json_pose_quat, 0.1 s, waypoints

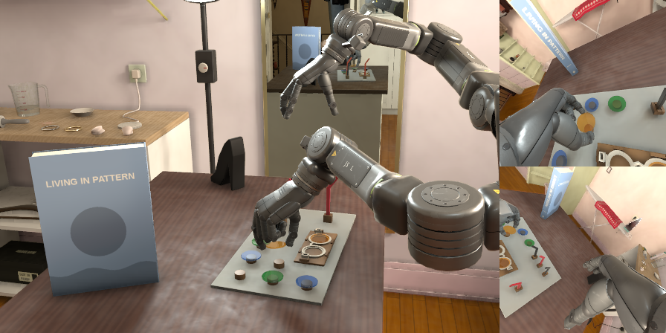R 439 -396 244, 0 0 -100, 100 0 0, 96, tips 15 -12 123, 21 106 124, 4 106 125, -13 107 122, -28 104 102. L 572 -100 56, 0 -13 -99, -100 -7 1, 24, tips 15 -19 125, 15 -73 126, 7 -43 71, -10 -41 63, -22 -40 57. Camera 701 842 541, -8 -94 -32, -99 10 -3
{"right": {"position": [0.439, -0.396, 0.244], "rotation": [0.002, -0.707, -0.707, 0.000], "gripper": 0.096, "thumb": [0.015, -0.012, 0.123], "index": [0.021, 0.106, 0.124], "middle": [0.004, 0.106, 0.125], "ring": [-0.013, 0.107, 0.122], "little": [-0.028, 0.104, 0.102]}, "left": {"position": [0.572, -0.100, 0.056], "rotation": [0.047, 0.731, -0.679, 0.042], "gripper": 0.024, "thumb": [0.015, -0.019, 0.125], "index": [0.015, -0.073, 0.126], "middle": [0.007, -0.043, 0.071], "ring": [-0.010, -0.041, 0.063], "little": [-0.022, -0.040, 0.057]}}

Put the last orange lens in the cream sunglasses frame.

{"right": {"position": [0.440, -0.396, 0.243], "rotation": [0.001, -0.707, -0.707, 0.000]}, "left": {"position": [0.540, -0.109, 0.056], "rotation": [0.076, 0.701, -0.706, 0.067], "gripper": 0.022, "thumb": [0.015, -0.020, 0.124], "index": [0.015, -0.071, 0.126], "middle": [0.007, -0.043, 0.072], "ring": [-0.010, -0.041, 0.064], "little": [-0.021, -0.040, 0.057]}}
